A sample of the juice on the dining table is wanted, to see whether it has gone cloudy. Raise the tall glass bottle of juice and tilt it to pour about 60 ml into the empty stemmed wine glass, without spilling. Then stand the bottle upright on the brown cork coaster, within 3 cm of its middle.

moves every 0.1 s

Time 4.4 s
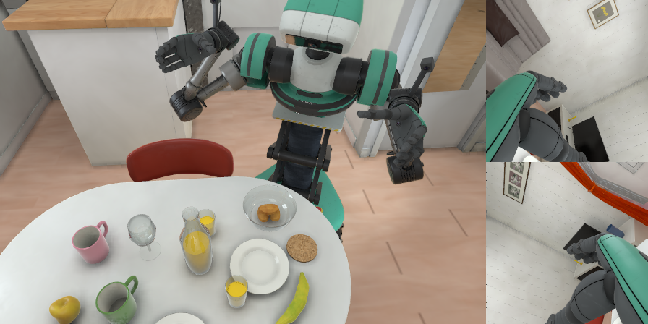C544 R466581421512483402401504487096t515488623i521606624m504606625r487607622l472604602e446662489 L567597371411485457457495590096t515512623i521394624m504394625r487393622l472396602e630681428

hold
R500496501e507502493 L500496501e492500501
R501488503e519503483 L501488503e480497504
R501479504499500500500e529498480 L501479503499500500500e472489509
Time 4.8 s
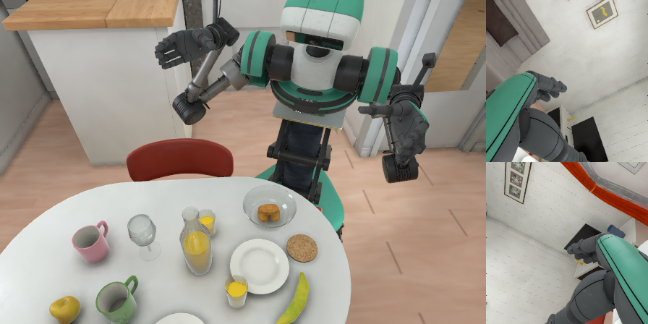C544 R466577422513483402401504487096t515488623i521606624m504606625r487607622l472604602e450662485 L567593371411485457457496590096t515512623i521394624m504394625r487393622l472396602e626681428

R501474503e533493481 L501473503e471483511
R501471502e535487480 L501471502e471478510
R500475500e532487486 L500475500e477479511
R499480499e528488493 L499480499e483480513
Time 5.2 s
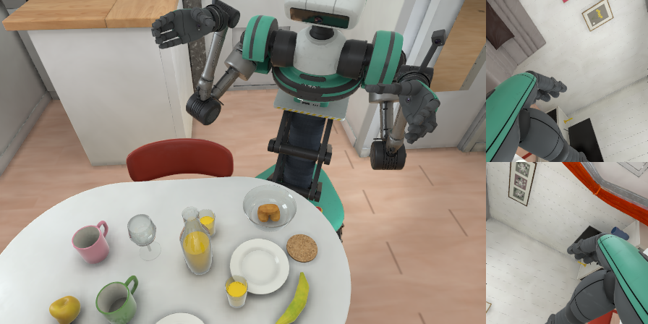C544 R466566423513483402401504487096t515488623i521606624m504606625r487607622l472604602e464657477 L567581372411484457457496590096t515512623i521394624m504394625r487393622l472396602e614672433

R499483499e527489497 L500483499e485482514
R500482498e530488495 L500482499e483481514
R500484497e534489495 L499485498e482481515
R499490497e537493497 L499490497501500500500e482485519
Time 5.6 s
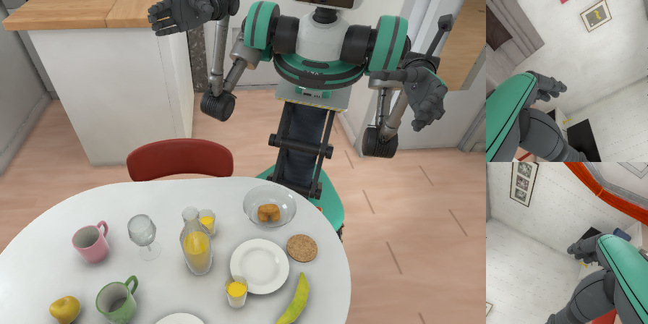C544 R466558422513483402401503487096t515488623i521606624m504606625r487607622l472604602e477652474 L567574371411484457457496590096t515512623i521394624m504394625r487393622l472396602e607663439

R499498498501500500500e533499495 L499499497e484493514
Re518501495 Le490499506
R500502498
hold
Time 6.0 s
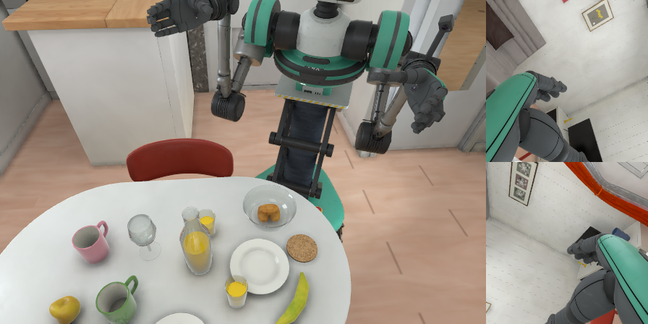C544 R466559421513484402401504487096t515488623i521606624m504606625r487607622l472604602e486652473 L566575370411485457457495590096t515512623i521394624m504394625r487393622l472396602e603662443

R500498501
R500499502
R500503500501500500500e495502504
R499510497503500500500e490506511
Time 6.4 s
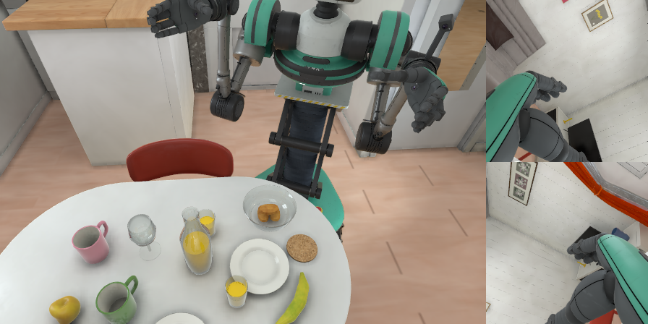C544 R466560421513484402401504487096t515488623i521606624m504606625r487607622l472604602e485652474 L567574371411485457457496590096t515512623i521394624m504394625r487393622l472396602e603662442

R498520493505499501500e482511521
R497529491506498502500e485517527
R496538489508497503500e495522528
R495543487510497503500e502522528
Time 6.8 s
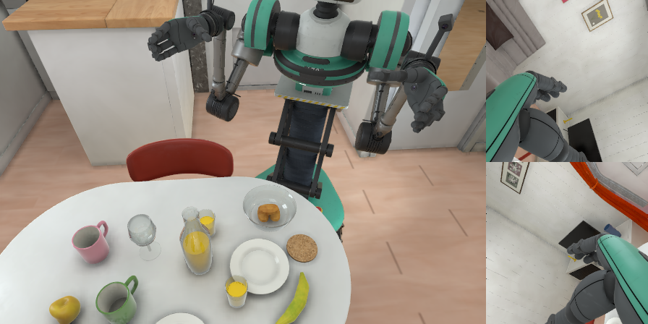C544 R464575417516495401401502484096t515488623i521606624m504606625r487607622l472604602e480659484 L566574371411485457457496590096t515512623i521394624m504394625r487393622l472396602e603662442

R495546486511498503500e503520529
R495546487511498503500
R495546488511497503500
R495546488511497503500
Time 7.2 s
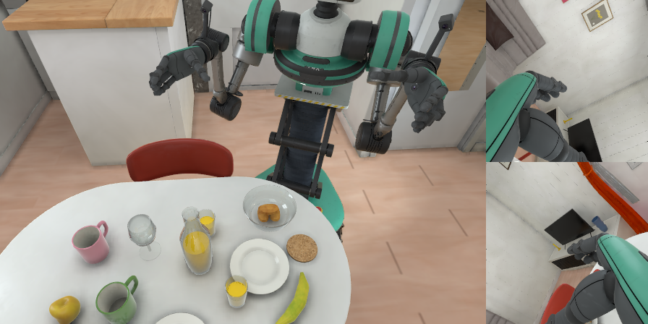C544 R463593412519510402402501481096t515488623i521606624m504606625r487607622l472604602e482667496 L567574371411485457457496590096t515512623i521394624m504394625r487393622l472396602e603662442

R494546487511497503500
R495546486511497503500e499508523
R495545487510497503500e497506521
R495545487511497503500e498505518
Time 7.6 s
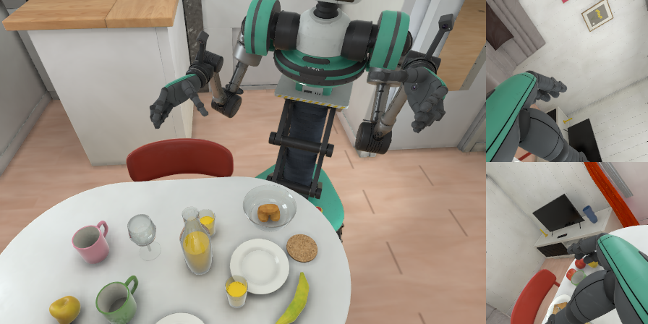C544 R460616405523528407403500476096t515488623i521606624m504606625r487607622l472604602e482671506 L567574371411485457457496590096t515512623i521394624m504394625r487393622l472396602e603662442

R495545486511498503500e499503514
R496545485511498503500e498501511
R496546484511497503500
R496545483510497503500
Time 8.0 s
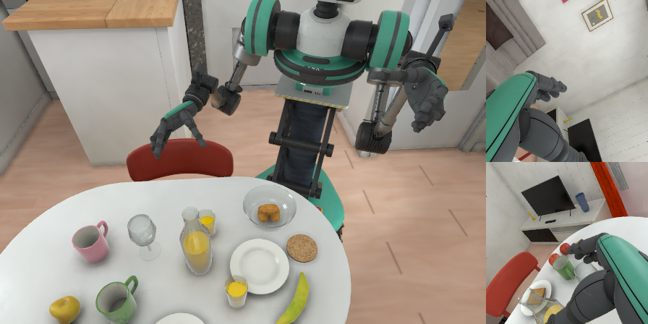C544 R458637399525544414404500472096t515488623i521606624m504606625r487607622l472604602e482672511 L567574371411485457457496590096t515512623i521394624m504394625r487393622l472396602e603662442

R497546482509498503500
R498546481508498502500
R499544481507498502500
R500541481505499501500e502501497
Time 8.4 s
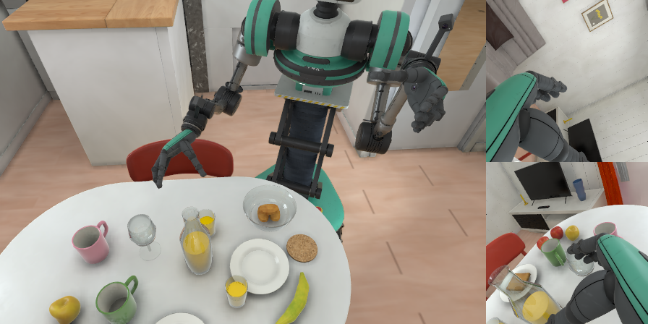C544 R457655392526553420405500469096t515488623i521606624m504606625r487607622l472604602e483672511 L567574371411485457457496590096t515512623i521394624m504394625r487393622l472396602e603662442

R501534483503500501500
R500527487
R500517491
R501510495
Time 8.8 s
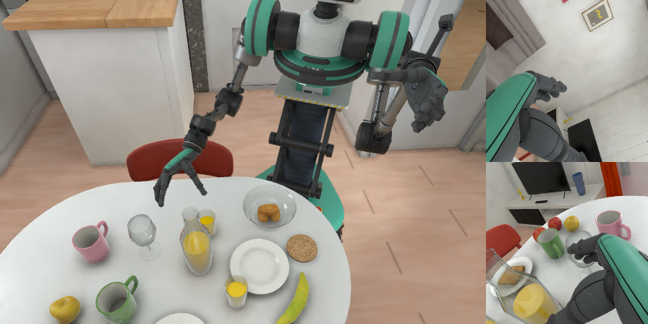C544 R458668386526556421405500469096t515488623i521606624m504606625r487607622l472604602e484673510 L567574370411485457457496590096t515512623i521394624m504394625r487393622l472396602e603662442

hold
R500501500
hold
hold
R503502496
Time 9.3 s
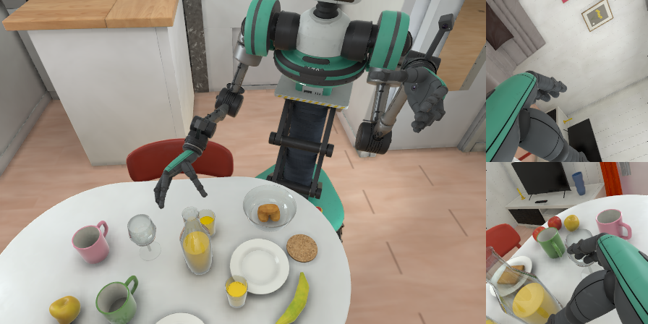C544 R458669385526556421405500469096t515488623i521606624m504606625r487607622l472604602e485673509 L567574371411485457457496590096t515512623i521394624m504394625r487393622l472396602e603662442

R506507491
R510514483
R513520475
R514522471e502494481
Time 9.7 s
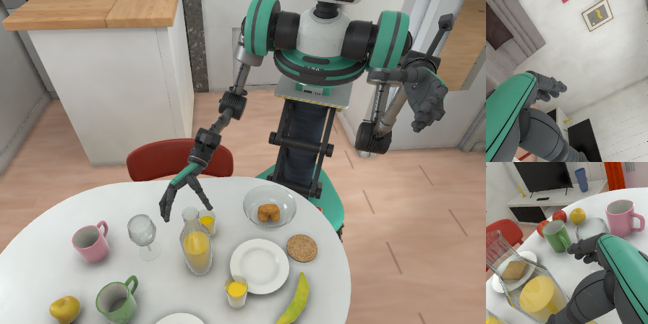C544 R462676377526556421405501469096t515488623i521606624m504606625r487607622l472604602e488673504 L567574371411485457457496590096t515512623i521394624m504394625r487393622l472396602e603662442

R512521470e496492480
R508519474e496491481
R508517477t500502501i500498501m500497500r500497500l500498501e497492483
R507512481t500505501i500495501m500495500r500495500l500497502e495491485
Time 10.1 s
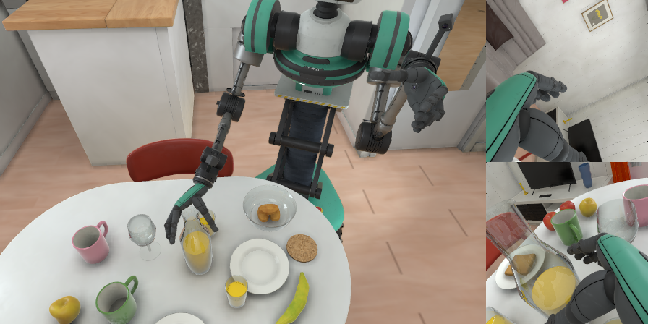C544 R466683367526556421405500469096t515488623i521605624m504606625r487606622l472604603e487669496 L566574370411485457457496590096t515512623i521394624m504394625r487393622l472396602e603662442

R506511485t500504501m500495500r500495500e495492488
R503507489t500506501i500494500m500495500r500495500
R502504494t500506500i500495500m500495500r500495500l500497502
R502502497i500495500m500495500r500495500l500496502
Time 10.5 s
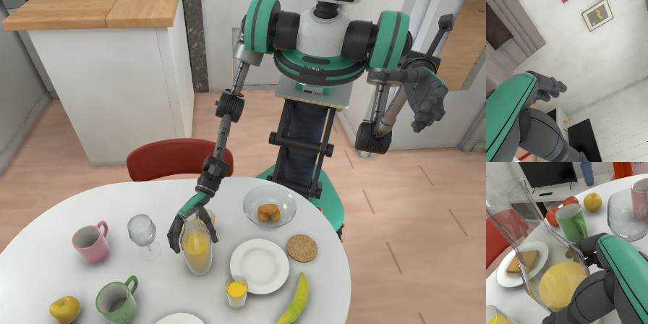C544 R468687362526556421405500469087t515496625i521597625m504599625r488599622l472601604e486667492 L567574370411485457457496590096t515512623i521394624m504394625r487393622l472396602e603662442

Rt500504500i500495500m500495500r500495500
Rt500505500i500495500m500495500r500495500l500498501
R499499501t500506500i500495500m500495500r500495500l500498501
Ri500499500m500495500r500495500
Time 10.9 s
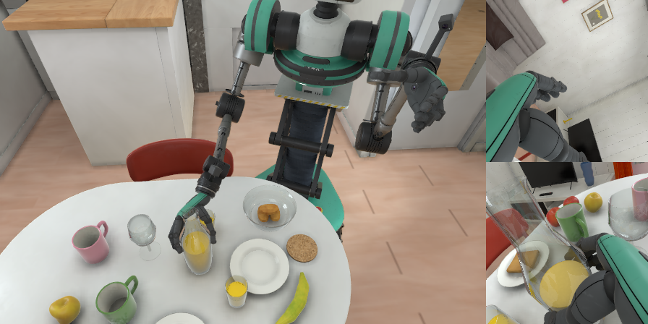C544 R468687361526556421405500469076t515502624i521592625m504593625r488593622l472597606e486667491 L567574370411485457457496590096t515512623i521394624m504394625r487393622l472396602e603662442

Rt499500500m500495500r500495500l501497501
Rt500508501i500495501m500498500r500495500l501495502
Rt501528499i500485501m500494500l500492502
Rt503546493i499477499m500489499r500495500l500494502
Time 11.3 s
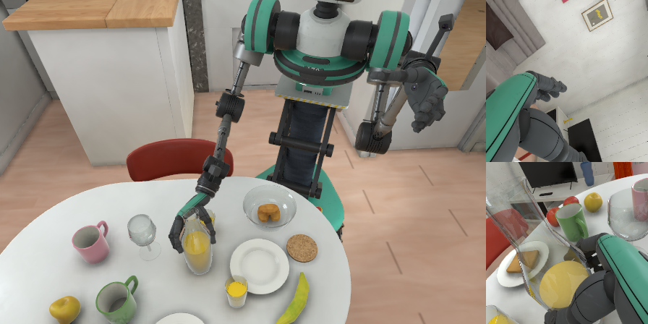C544 R468687361526556421405500469072t515503625i521590626m504591625r487589622l473589609e486667492 L567574371411485457457496590096t515512623i521394624m504394625r487393622l472396602e603662442

Rt503551489i499474498m500487499r500494500
Rt503549489r500493500
Rm500487498
Rr501493500
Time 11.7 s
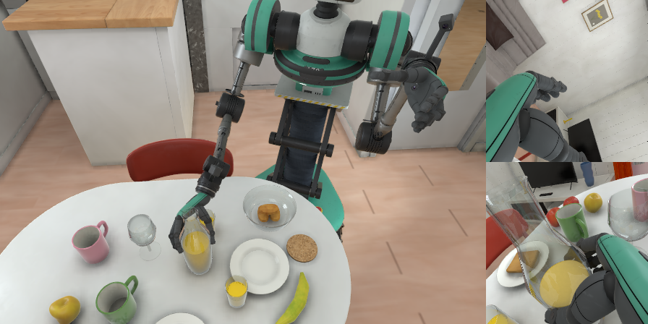C544 R468687361526556421405500469071t516505625i521590626m504591625r487589622l473588609e486667492 L567574370411485457457496590096t515512623i521394624m504394625r487393622l472396602e603662442

hold
hold
hold
hold
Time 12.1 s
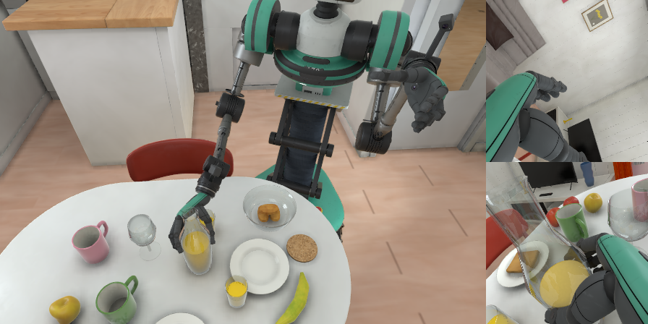C544 R468687361526556421405500469071t516505625i521590626m504591625r487589622l473588609e486667492 L567574370411485457457496590096t515512623i521394624m504394625r487393622l472396602e603662442

hold
hold
hold
R499494500
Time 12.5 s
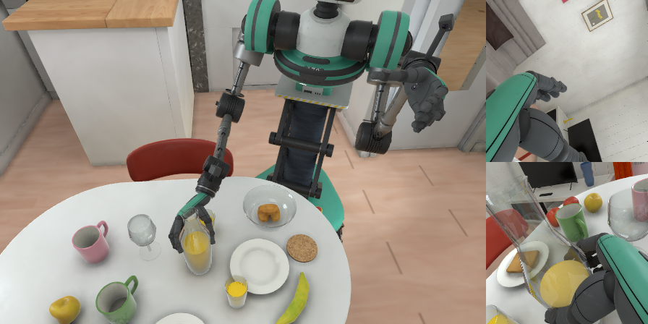C544 R468687361526556421405500469071t516505625i521590626m504591625r487589622l473588609e486667492 L567574370411485457457496590096t515512623i521394624m504394625r487393622l472396602e603662442

R499489501
R499477501
R500465501
R499456503e489493497
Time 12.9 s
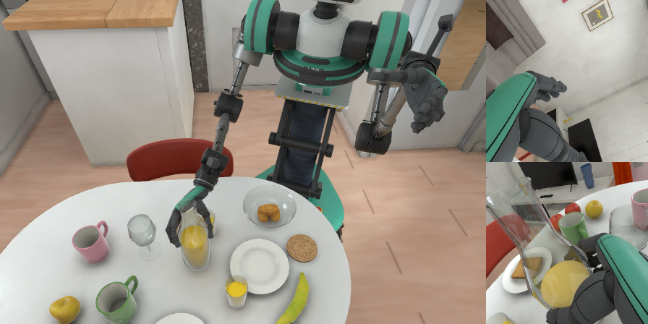C544 R467677361526556421405500469071t514505625i520590626m503591625r487590622l473588609e485666491 L566574370411485457457496590096t515512623i521394624m504394625r487393622l472396602e603662442

R497452505
R494449507500499501500
R492448508501499502500
R488448512502500504500
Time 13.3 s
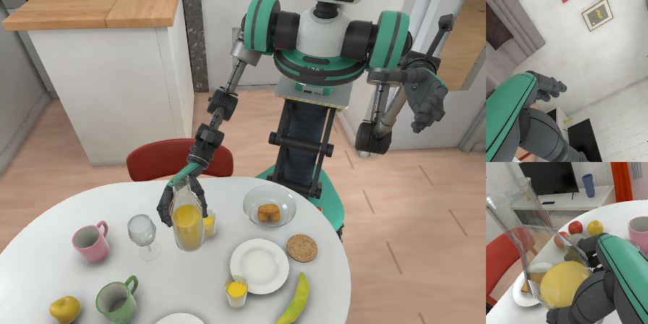C544 R464657364525557422405499469071t514505625i520590626m503591625r487590622l473588609e480662490 L566574370411485457457496590096t515512623i521394624m504394625r487393622l472396602e603662442

R485448515502500506500e481486496
R480453518504500509500e477484499
R476460519506500512500e477484501
R473471520507500513500e478486505
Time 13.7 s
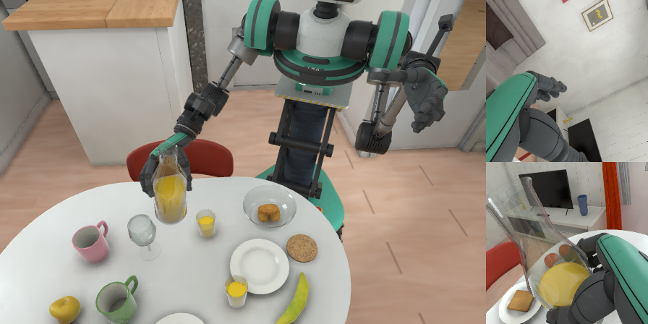C544 R456641371517564426406489469071t514505625i520590626m503591625r487590622l473588609e471656489 L566574370411485457457496590096t515512623i521394624m504394625r487393622l472396602e603662442

R471480521507500514500e478488510
R469490520507500515500e480491514
R468497519507500516500e481493517
R467507518507500515500e483495519
